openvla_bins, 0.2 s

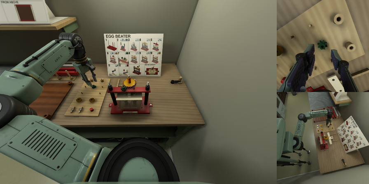R -307 -70 608, 0 67 75, 51 -64 57, 38. Base. Head 0 48. Camera 473, 0 -67 -74

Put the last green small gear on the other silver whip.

128 138 139 128 128 128 80 128 128 128 128 128
